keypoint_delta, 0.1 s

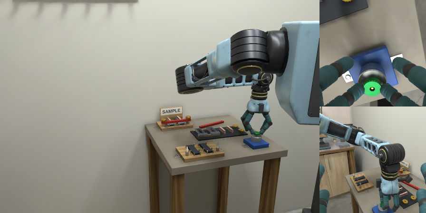R 578 151 884, -97 7 22, 22 0 98, 112, tips 19 -66 131, 19 66 131, -19 66 131, -19 -66 131. L 387 409 987, 0 100 0, 100 0 -8, 45, tips 19 31 131, 19 -31 131, -19 -18 129, -19 17 129. Base. Camera 468, -1 29 96, 100 2 0

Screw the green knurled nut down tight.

R500500500500500500500500500 L510500496481501465520501535t500500500i500499500m500513495r500488496
